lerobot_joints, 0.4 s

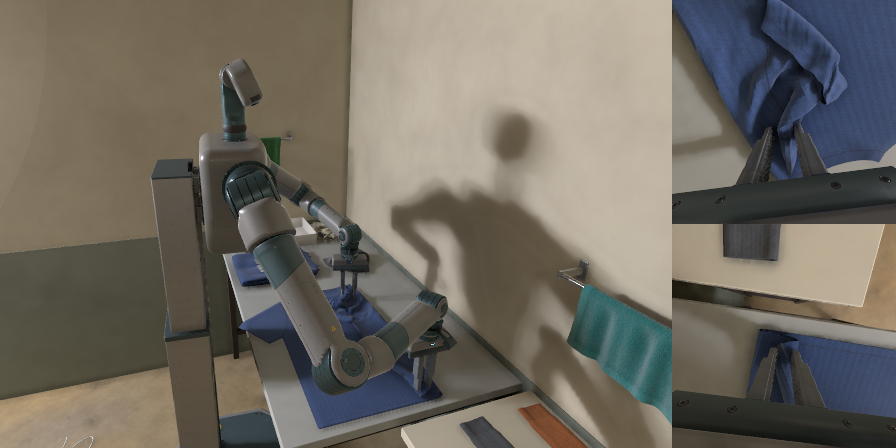R joints 20 41 -33 102 -135 96 -61, 512 -347 32, 0 0 -100, -100 -7 0, 23. L joints 49 42 -85 111 53 -80 -30, 463 197 22, 0 0 -100, -98 19 0, 32. Torso joints 849. Base. Camera -20 -1238 900, 27 89 -36, 96 -28 2
{"right_j1.pos": 20.2, "right_j2.pos": 41.2, "right_j3.pos": -32.7, "right_j4.pos": 102.1, "right_j5.pos": -134.9, "right_j6.pos": 95.7, "right_j7.pos": -61.5, "right_grip.pos": 18, "left_j1.pos": 48.8, "left_j2.pos": 41.5, "left_j3.pos": -85.3, "left_j4.pos": 110.8, "left_j5.pos": 52.6, "left_j6.pos": -79.8, "left_j7.pos": -29.7, "left_grip.pos": 25, "t1.pos": 848.6, "forward.pos": 0.0, "left.pos": 0.0, "turn_left.pos": 0.0}

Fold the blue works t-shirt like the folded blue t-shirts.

{"right_j1.pos": 20.2, "right_j2.pos": 41.2, "right_j3.pos": -32.7, "right_j4.pos": 102.1, "right_j5.pos": -134.8, "right_j6.pos": 95.7, "right_j7.pos": -61.5, "right_grip.pos": 18, "left_j1.pos": 48.8, "left_j2.pos": 41.6, "left_j3.pos": -85.3, "left_j4.pos": 110.8, "left_j5.pos": 52.7, "left_j6.pos": -79.9, "left_j7.pos": -29.8, "left_grip.pos": 17, "t1.pos": 848.6, "forward.pos": 0.0, "left.pos": 0.0, "turn_left.pos": 0.0}
